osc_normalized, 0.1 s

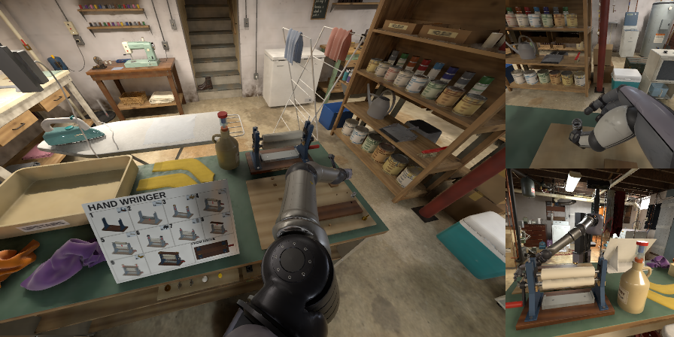R 64 -821 46, 38 -64 -67, -86 -51 0, 19, tips 13 17 105, 13 60 105, 5 36 62, -8 34 56. Base. Head -56 46. Camera 95 -70 683, 39 -58 -72, -83 -56 0

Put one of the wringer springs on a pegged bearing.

[0.008, -0.010, -0.008, 0.000, 0.000, 0.000, 0.56, 0.000, 0.013, 0.000, 0.000, -0.011, 0.000, 0.000, 0.000, 0.000, 0.000, 0.000, 0.000, 0.000, 0.000, 0.000, 0.000, 0.000]
